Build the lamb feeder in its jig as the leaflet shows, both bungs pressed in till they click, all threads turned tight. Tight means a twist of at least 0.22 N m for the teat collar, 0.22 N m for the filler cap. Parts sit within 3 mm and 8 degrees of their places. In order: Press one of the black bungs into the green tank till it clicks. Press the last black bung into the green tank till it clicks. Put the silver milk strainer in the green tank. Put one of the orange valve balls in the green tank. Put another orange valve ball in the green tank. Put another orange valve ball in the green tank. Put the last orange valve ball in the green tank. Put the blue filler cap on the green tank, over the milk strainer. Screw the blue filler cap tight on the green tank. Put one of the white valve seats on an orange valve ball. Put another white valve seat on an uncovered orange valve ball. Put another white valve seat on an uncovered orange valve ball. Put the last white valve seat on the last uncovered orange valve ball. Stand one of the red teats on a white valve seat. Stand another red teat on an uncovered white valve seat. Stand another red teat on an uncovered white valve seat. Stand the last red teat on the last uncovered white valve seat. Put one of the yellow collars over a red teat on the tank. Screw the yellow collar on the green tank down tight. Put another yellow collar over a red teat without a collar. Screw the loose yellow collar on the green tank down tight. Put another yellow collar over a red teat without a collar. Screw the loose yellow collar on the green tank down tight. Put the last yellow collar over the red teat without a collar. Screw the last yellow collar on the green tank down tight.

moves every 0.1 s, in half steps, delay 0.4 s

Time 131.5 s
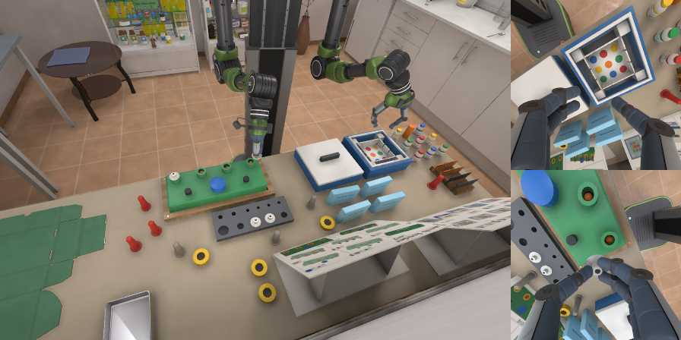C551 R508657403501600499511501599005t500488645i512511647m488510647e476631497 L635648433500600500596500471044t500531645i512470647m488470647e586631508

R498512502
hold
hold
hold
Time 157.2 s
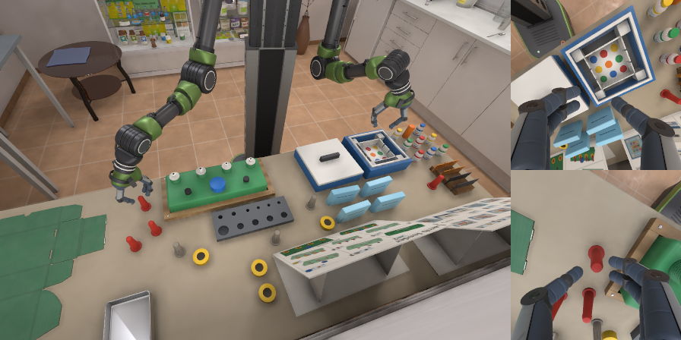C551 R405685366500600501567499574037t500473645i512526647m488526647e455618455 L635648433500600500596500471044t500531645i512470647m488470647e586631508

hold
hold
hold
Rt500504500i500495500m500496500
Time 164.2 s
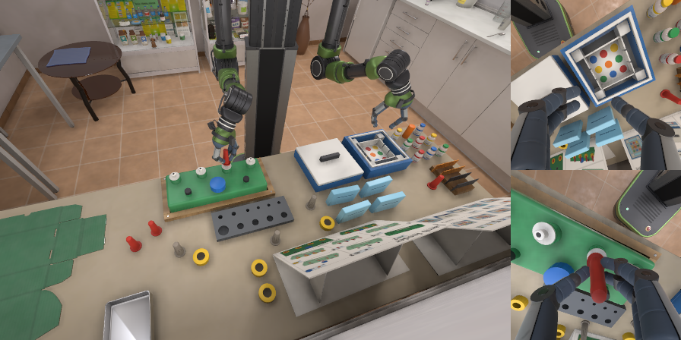C551 R481671401500600500567500574012t500485644i512515646m488513646e476631497 L635648433500600500596500471044t500531645i512470647m488470647e586631508

hold
hold
hold
R498492502i500490497m500493498
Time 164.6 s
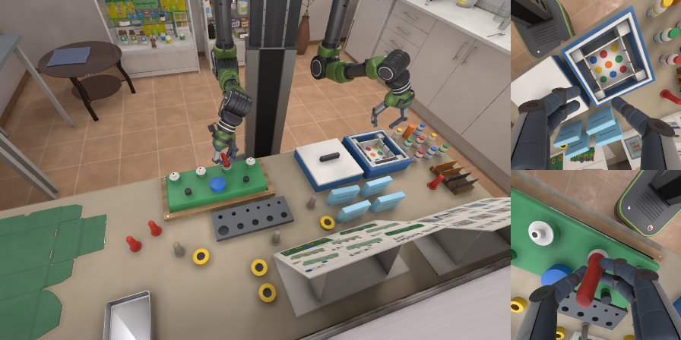C551 R481672401500600499567501574013t500482645i512513645m488511645e476631497 L635648433500600500596500471044t500531645i512470647m488470647e586631508

R501478504
R501478504
hold
hold
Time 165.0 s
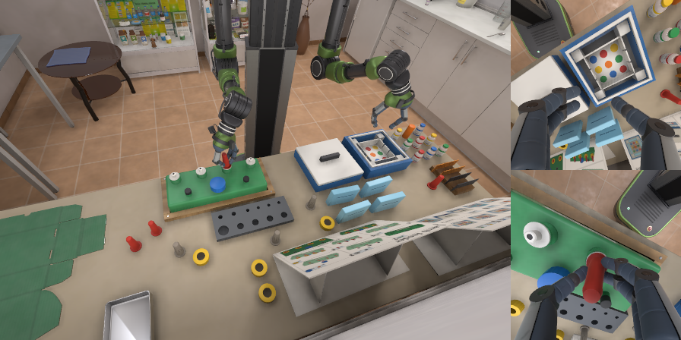C551 R480674401500600500567500574015t500483645i512516647m488513646e476631498 L635648433500600500596500471044t500531645i512470647m488470647e586631508

hold
Rt500510497i500488496m500492497
hold
R500498502501500506500
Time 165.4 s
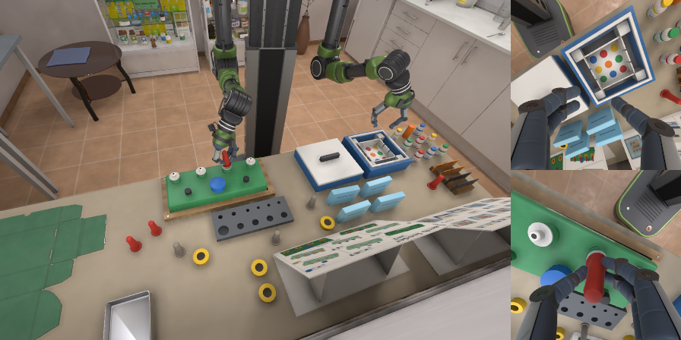C551 R481671401500600500567500574015t500483645i512516647m488514646e476631498 L635648433500600500596500471044t500531645i512470647m488470647e586631508

R504498499502500520500
R508498499502500524500
R506502499
R504504499499500508500
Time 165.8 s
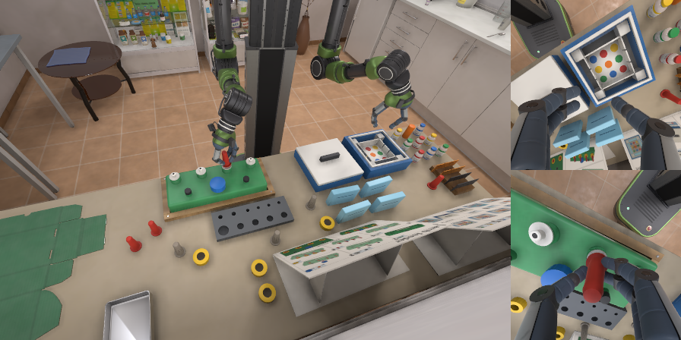C551 R481671401499600500567500574015t500482645i512516647m488513646e476631498 L635648433500600500596500471044t500531645i512470647m488470647e586631508

R500508502
R498510502
R498512502
R498510502
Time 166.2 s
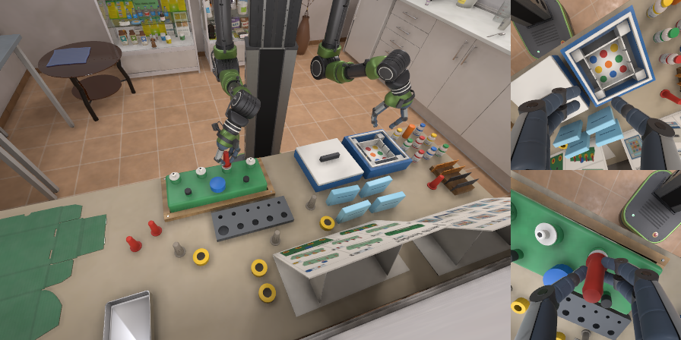C551 R481671401489599501567507574015t500482646i512516647m488513646e477631496 L635648433500600500596500471044t500531645i512470647m488470647e586631508

R500506502
hold
hold
hold
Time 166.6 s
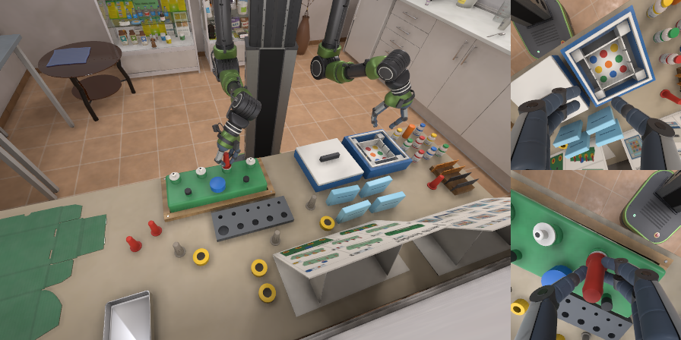C551 R481673401488599501567507574015t500482646i512516647m488513646e477631496 L635648433500600500596500471044t500531645i512470647m488470647e586631508

R498504502
R498508502t500510497i500488495
R498512502
R500514502t500507498i500491496m500495498
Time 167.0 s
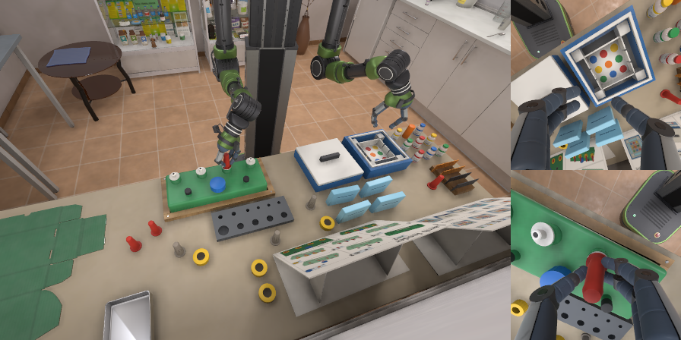C551 R481674401488599501567507574015t500482646i512516647m488513646e477631496 L635648433500600500596500471044t500531645i512470647m488470647e586631508

Rt500502499i500497499m500498499
Rt500499500i500501500m500501500
Rt500498500i500502501m500503501
Rt500497500i500504501m500504501
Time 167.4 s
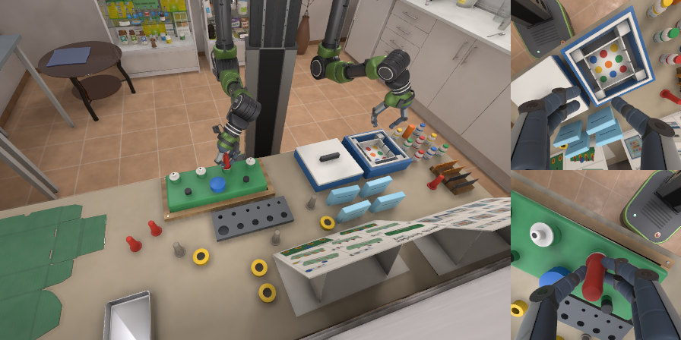C551 R481674401488599500567508574015t500482646i512516646m488513646e477631496 L635648433500600500596500471044t500531645i512470647m488470647e586631508

Rt500496500i500504500m500505501
Rt500492500i500510500m500513501
Rt500494500i500511500m500515501
Ri500510500m500516501
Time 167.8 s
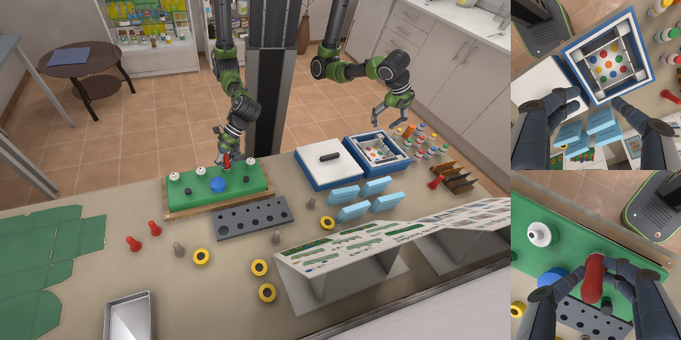C551 R481676401488599501567507574020t500479646i512518647m488515646e477631496 L635649433500600500596500471044t500531645i512470647m488470647e586631508

Ri500504500m500508501
R498498500i500499500m500500501
R492490503500500488500m500497500
R489482506498500476500m500496500
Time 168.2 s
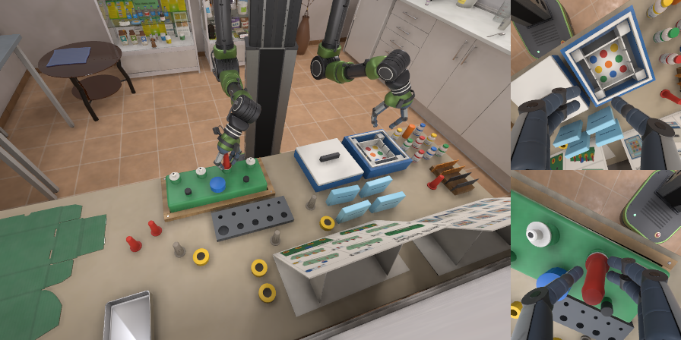C551 R481676401488599501567507574039t500472646i512528647m488528646e476631496 L635648433500600500596500471044t500531645i512470647m488470647e586631508

R489482506498500476500
Ri500499500
hold
hold
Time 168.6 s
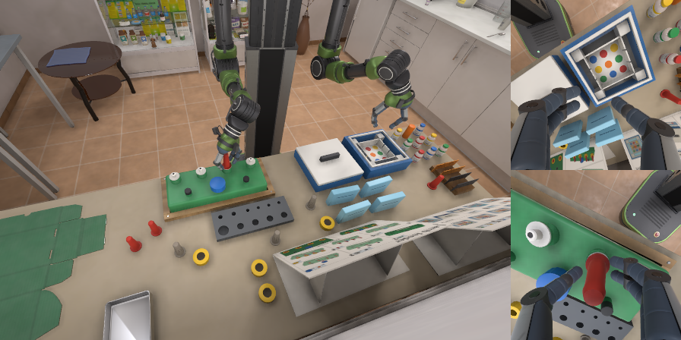C551 R481675401494600501567504574039t500472646i512527647m488528647e476631497 L635648433500600500596500471044t500531645i512470647m488470647e586631508

hold
R498476502500504500500 L521508490t500496500i500504500m500504500
R498448502500508500500 L545516478500502500500t500494499i500505499m500505499
R498418502500514500500 L572526462500506500500t500498500i500503500m500503500
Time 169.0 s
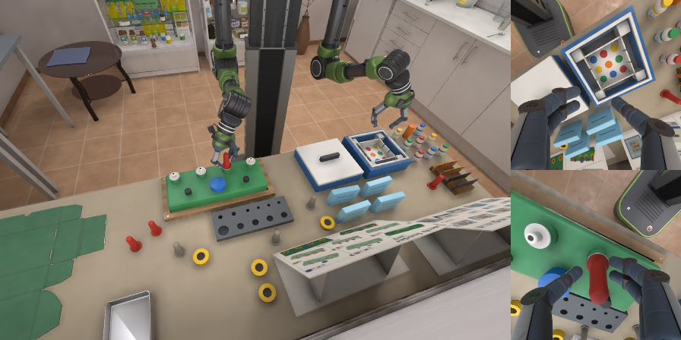C551 R480674401500600500567500574037t500472646i512527647m488526647e476631498 L635648433500600500596500471044t500531645i512470647m488470647e586631508

R494404503500518500500 L591532453500508500500t500493499i500506499m500506499
R466410514500522502500 L606536444498510500500t500486496i500511497m500511497
R432426527500522500500 L613540441498510498500t500501501i500499501m500499501
R401448538500524500500 L617540438498512498500i500496501m500496501
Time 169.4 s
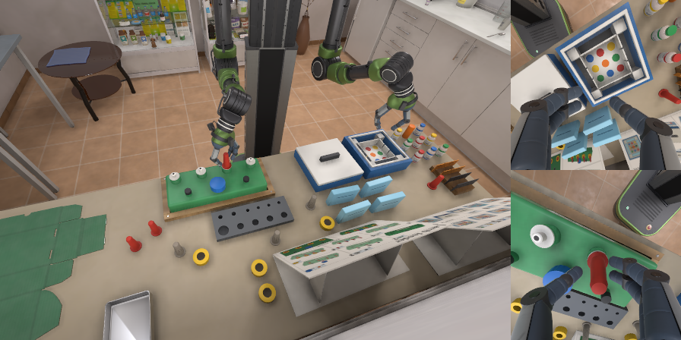C551 R480667401500600500570500572037t500472646i512527647m488526647e476631497 L641651430500600501595500470037t500527645i512473646m488473646e588631504

R384466546500524500500 L617540438500514498500
R378478547502524502500 L617540438500516498500
R380484546502522502500 L617540438498516498500
R391488540500520502500 L618542436498516498500
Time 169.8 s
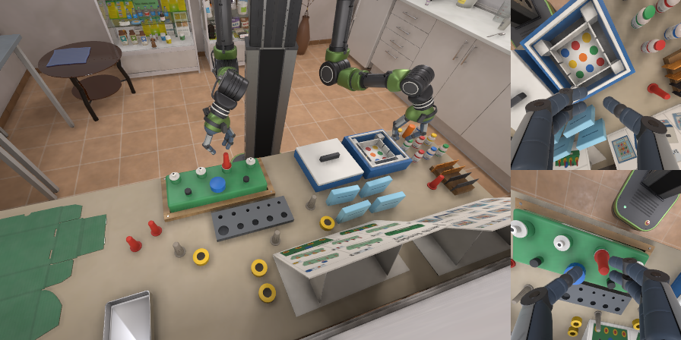C551 R471654404500600499578500562037t500472646i512527647m488526647e476631496 L659657420499600500594501465031t500524645i512476646m488476646e596629493

R407488535500516502500 L616542436498516498500
R426492530500514502500 L609542441498516498500
R441492523500510502500 L598542447498516498500
R462496515 L578544459498514498500
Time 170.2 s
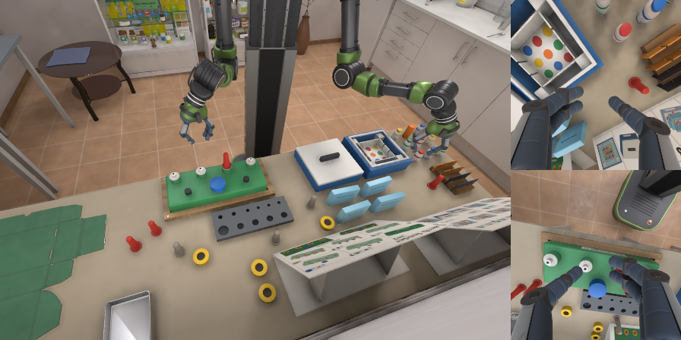C551 R452651411500600500586500552037t500472646i512527647m488526647e476631499 L678664409499600501590501456036t500527646i512474646m488474646e608624482

L557544469498512498500
R493498505500502500500 L534538484
L515530493
R498500502 L502518500500502498500
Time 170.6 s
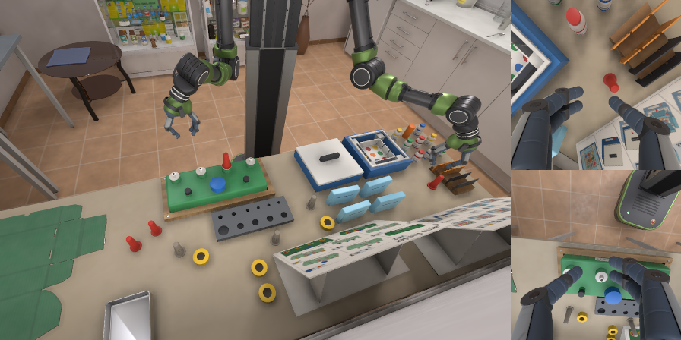C551 R442650415500600500589500546037t500472646i512527647m488526647e476631499 L695672400499600501586501449036t500527646i512474646m488474646e621616471

hold
hold
hold
hold
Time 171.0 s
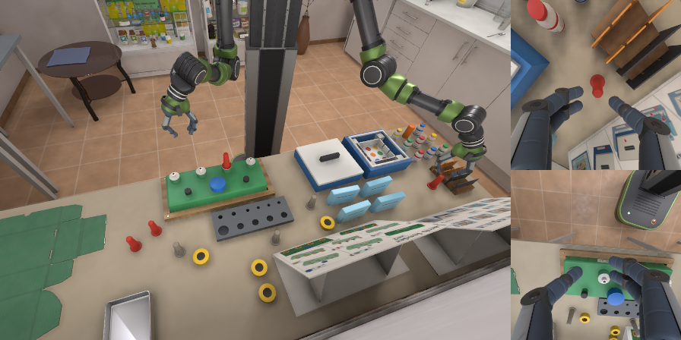C551 R441649416500600500589500545037t500472646i512527647m488526647e476631499 L700678398499600500584501446036t500527646i512474646m488474646e625613469

hold
L498496500
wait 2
L500518498500504498500
L503540495498506498500
L503558495498508500500
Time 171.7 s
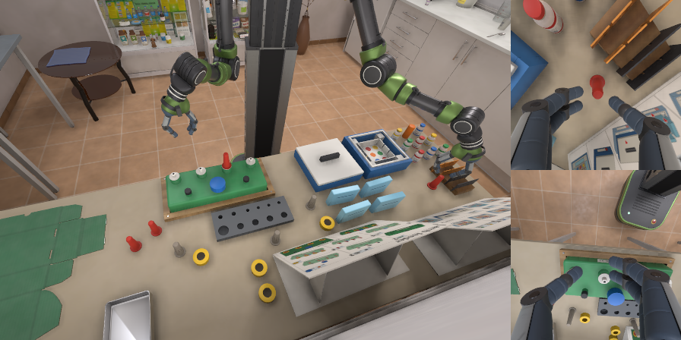C551 R441650415500600500589500545037t500472646i512527647m488526647e476631499 L700678397500600500584500445036t500527646i512474646m488474646e625613468

L502564498500508500500
L500560500500506500500
L498552500
L498540502
L498528502t500495500i500504500m500504500
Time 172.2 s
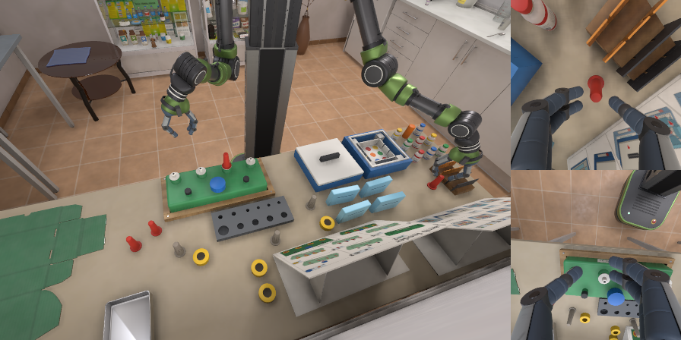C551 R441650415500600500589500545037t500472646i512527647m488526647e476631499 L700685397500600500582500443036t500527646i512474646m488474646e627611467

L498516502
Lt500494500i500504500m500504500
L498502500t500494500i500504500m500504500
Lt500494500i500504500m500504500
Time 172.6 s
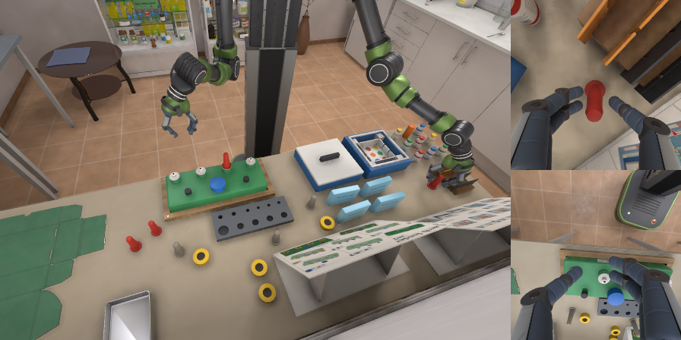C551 R441650415500600500589500545037t500472646i512527647m488526647e476631499 L700693396500600500581500441036t500527646i512474646m488474646e629608465

Lt500494500i500504500m500504500
Lt500494500i500504500m500504500
Lt500499499i500499500m500504500
Lt500500499m500504500
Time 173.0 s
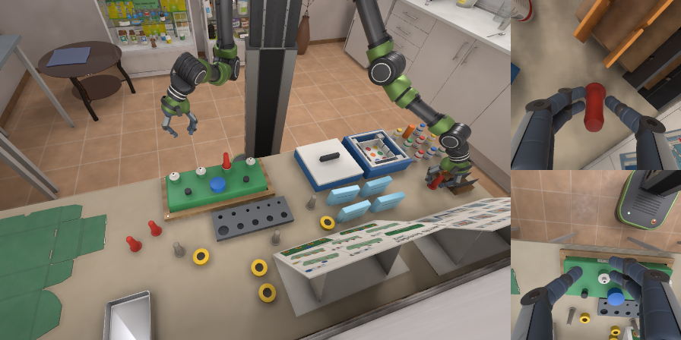C551 R441650415500600500589500545037t500472646i512527647m488526647e476631499 L700695396500600500581500441024t500520646i512479646m488479646e630608464

Lt500495498i500503499m500501499
Lt500491497i500506498m500503498
Li500506499
Lm500505499
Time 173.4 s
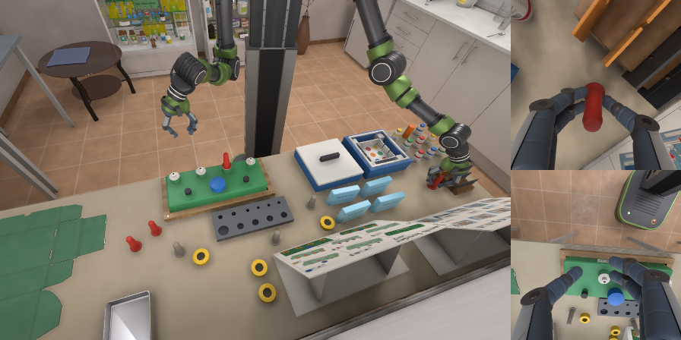C551 R441650415500600500589500545037t500472646i512527647m488526647e476631499 L700695396500600500581500441018t500517646i512480647m488482647e630608464

L494488503i500507498m500506498
L489472504t500493498
L472454503500502500500m500506498
L446446506500504500500
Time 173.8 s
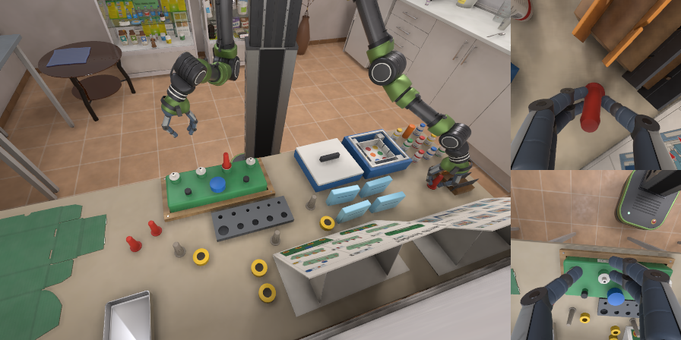C551 R441650415500600500589500545037t500472646i512527647m488526647e476631499 L700695396500600500581500441016t500514645i512481646m488482646e630608464

L418442507t500492497i500507498
L392444510500506500500t500491497i500508498m500507498
L376444511500508500500t500491496i500509497
L368446512500510500500
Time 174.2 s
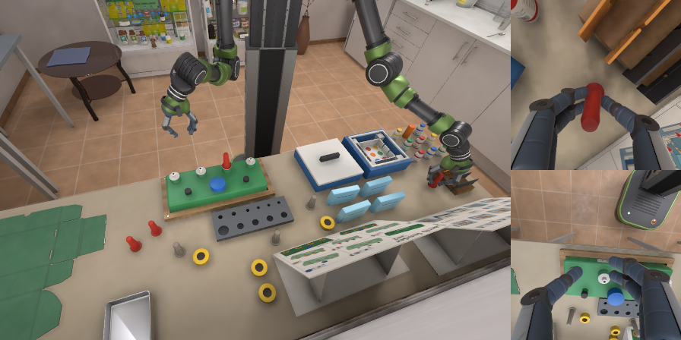C551 R441650415500600500589500545037t500472646i512527647m488526647e476631499 L698691396500600500581500441015t500514645i512481646m488483646e625612468

L364448511500512500500m500508498
L364448511500512502500t500492497
L362448511500514502500
L364448511500516502500
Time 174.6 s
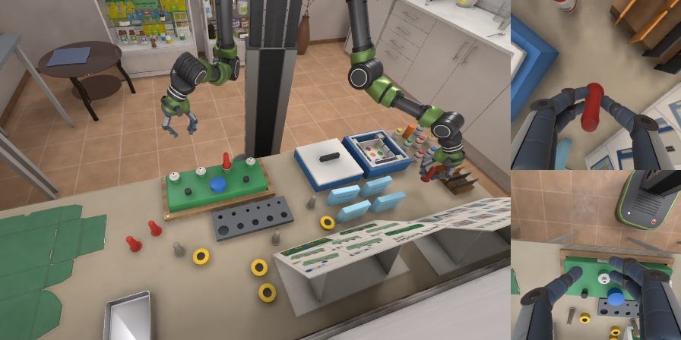C551 R441650416500600500589500545037t500472646i512527647m488526647e476631499 L681682397501600500578499438014t500513645i512482646m488483646e611622477

L362450511502516502500
L364450511502518502500
L364450511500518502500
L363450509500520502500
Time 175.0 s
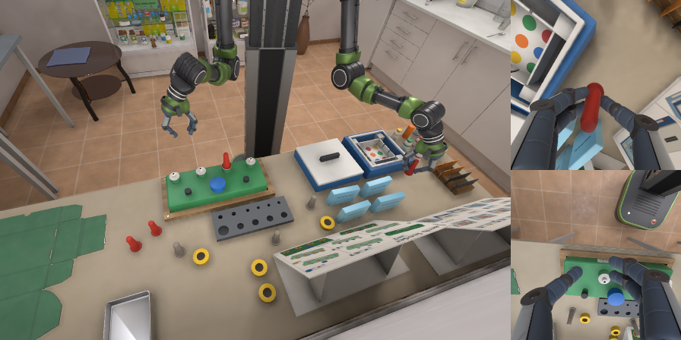C551 R441650415500600500589500545037t500472646i512527647m488526647e476631499 L659673399501600499574499432013t500513645i512482646m488484646e599627485

L363450509500522502500
L363450509500522502500
L362454511500524502500
L361456509500526502500
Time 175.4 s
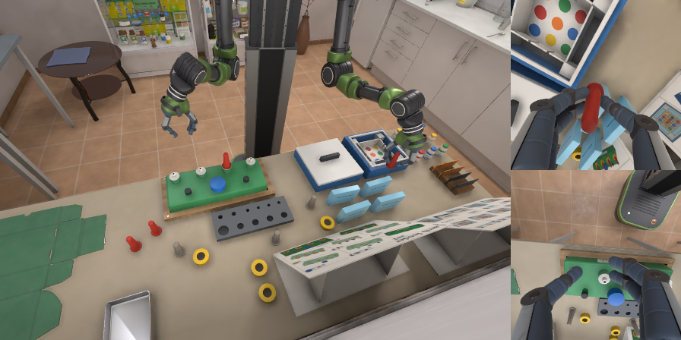C551 R441650415500600500589500545037t500472646i512527647m488526647e476631499 L637665400501600499567499425013t500513645i512483646m488484646e592629492

L360464511500528502500
L357470510500528502500
L355478510500530502500
L355484510502530502500
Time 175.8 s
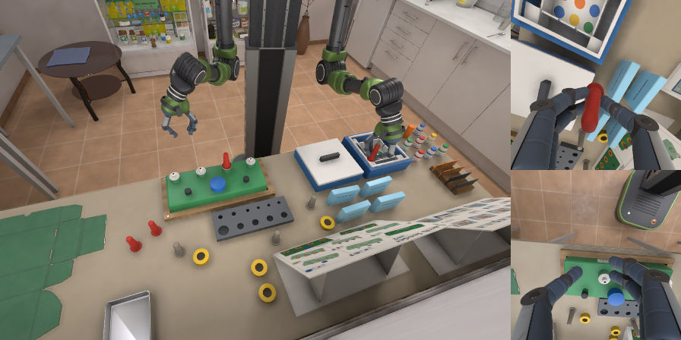C551 R441650415500600500589500545037t500472646i512527647m488526647e476631499 L614657401501600499557499418013t500513645i512483646m488484646e588630497

L355490510502530502500
L355492510500530502500
L354494511500532502500
L354494511500530502500
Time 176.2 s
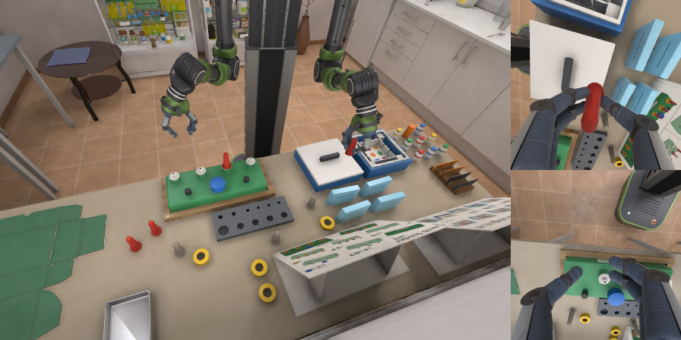C551 R441650415500600500589500545037t500472646i512527647m488526647e476631499 L591652403501600499542499409013t500513645i512483646m488484646e585630499

L354494511500530502500
L355494510500530502500
L355494510500528502500
L356494512500528502500
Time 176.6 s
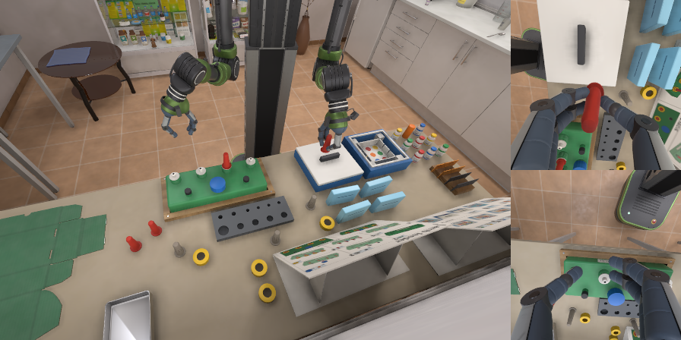C551 R441650415500600500589500545037t500472646i512527647m488526647e476631499 L568651404501600500526500404013t500513645i512483646m488484646e583630497

L356494512500526502500
L356494512500524502500
L362496511500522502500
L370498510500520502500
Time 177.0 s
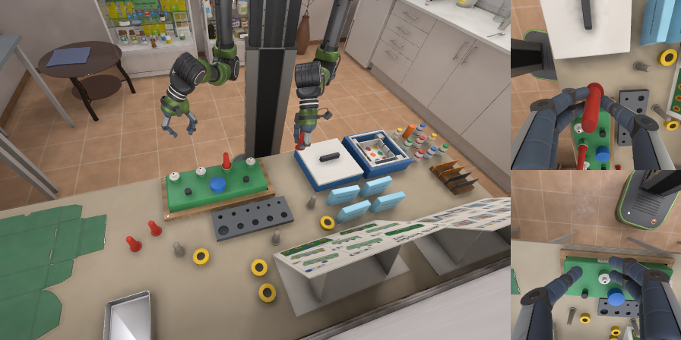C551 R441650415500600500589500545037t500472646i512527647m488526647e476631499 L544650405501600500510500401013t500513645i512483646m488484646e577629492

L388506508498516502500
L408514509498512502500
L434524508498508502500
L465526506
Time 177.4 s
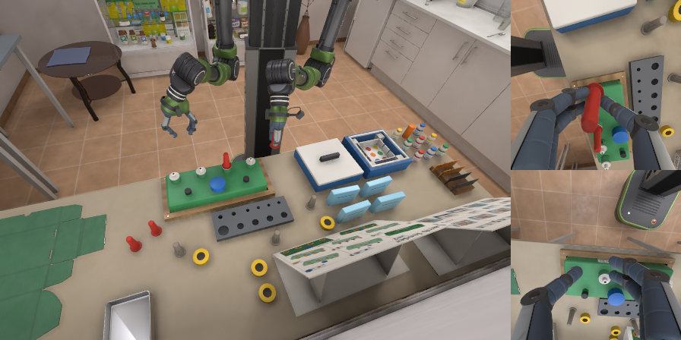C551 R441650415500600500589500545037t500472646i512527647m488526647e476631499 L520650407501600500496500400013t500513645i512483646m488484646e569627487

L487524504t500493498m500507497
L498518502
L502512502
L502506502
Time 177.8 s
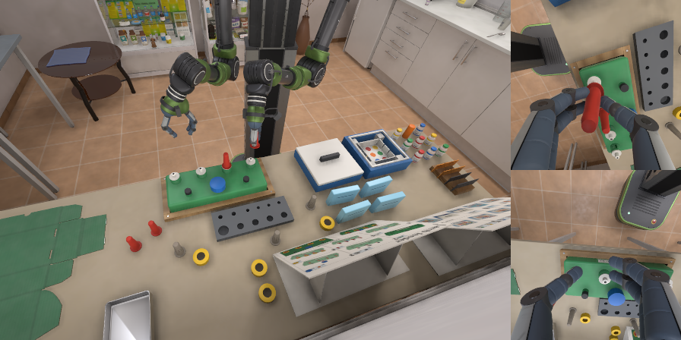C551 R440650415500600500589500545037t500472646i512527647m488526647e476631499 L505652408500600500490500401013t500513645i512483646m488484646e563625485

hold
hold
hold
hold
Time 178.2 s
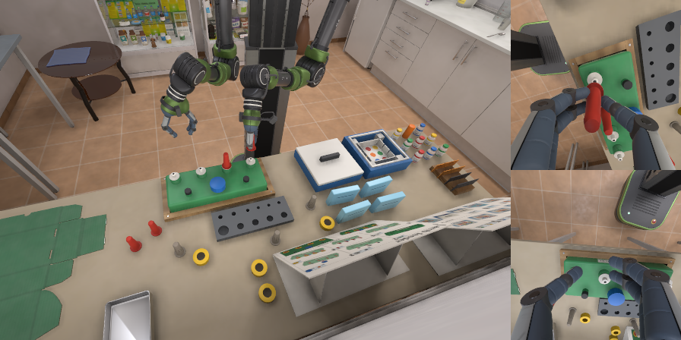C551 R441650415500600500589500545037t500472646i512527647m488526647e476631499 L504656408500600500489500401013t500514645i512483646m488485646e564625485

hold
L504498501
L505498503
hold
L505498503
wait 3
